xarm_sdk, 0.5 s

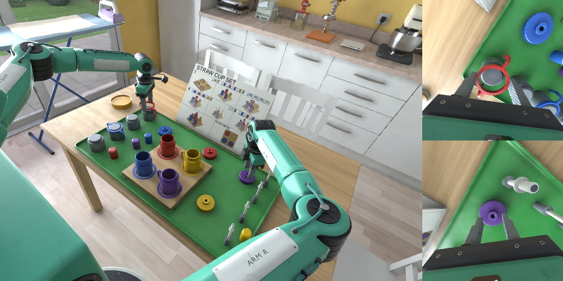R 720 -160 56, 0 0 -100, -70 -72 0, 40. L 720 420 89, 0 -1 -100, -89 -46 0, 67. Base. Camera 131 -329 721, 63 39 -67, 60 -80 10
right.set_servo_cartesian([719.6, -159.9, 56.4, 179.9, -0.3, -44.1])
right.set_gripper_position(309)
left.set_servo_cartesian([720.0, 420.2, 88.9, 179.9, -0.5, -62.9])
left.set_gripper_position(516)
base.move(0.0, 0.0, 0.0)

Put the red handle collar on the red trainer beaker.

right.set_servo_cartesian([719.3, -160.3, 56.4, 180.0, -0.3, -44.1])
left.set_servo_cartesian([689.3, 356.2, 178.7, 179.8, -0.4, -62.8])
left.set_gripper_position(401)
base.move(0.0, 0.2, 0.0)
